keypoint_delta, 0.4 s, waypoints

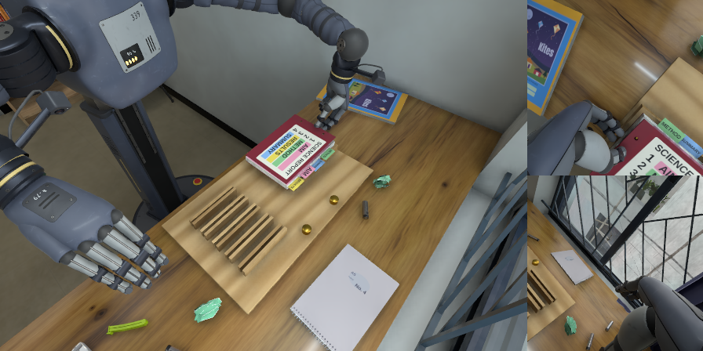R -198 365 165, 16 98 -8, 89 -18 -42, 96, tips 15 -12 123, 21 106 124, 4 106 125, -13 107 122, -28 104 102. L 150 556 625, -61 68 -40, -54 -73 -41, 13, tips 15 -33 124, 24 -61 126, 6 -61 125, -10 -40 66, -21 -39 59. Camera 630, -2 78 62, 100 3 0

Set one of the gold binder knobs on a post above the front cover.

R499500500 L479492522497497499502503502t500500500i500500500m500500500r500499499l500500500
